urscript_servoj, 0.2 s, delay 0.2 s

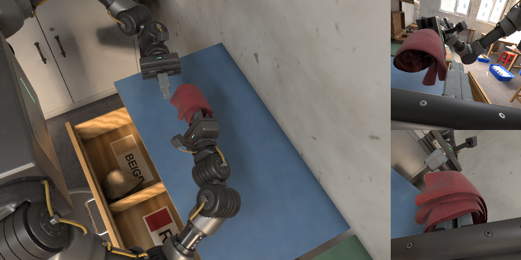R joints 27 17 -15 110 -63 2 159, 505 -11 1049, 20 98 0, 37 -7 93, 6. L joints 73 44 -100 106 3 39 -113, 453 44 1049, -21 -98 0, -98 21 0, 0. Torso joints 752. Base. Camera 242 -523 1926, 23 43 -87, 91 -42 4
servoj([0.4687, 0.2881, -0.2581, 1.9169, -1.0948, 0.0325, 2.7762]) # right
rq_move(241) # right
servoj([1.2791, 0.7759, -1.7500, 1.8580, 0.0491, 0.6834, -1.9770]) # left
rq_move(255) # left
set_torso([0.752])
set_base([0.000, 0.000, 0.0000])

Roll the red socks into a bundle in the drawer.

servoj([0.4678, 0.2892, -0.2566, 1.9166, -1.0946, 0.0350, 2.7768]) # right
rq_move(244) # right
servoj([1.5144, 0.7800, -1.8266, 1.7936, -0.2063, 0.6922, -1.9764]) # left
rq_move(132) # left
set_base([0.000, 0.000, 0.0002])
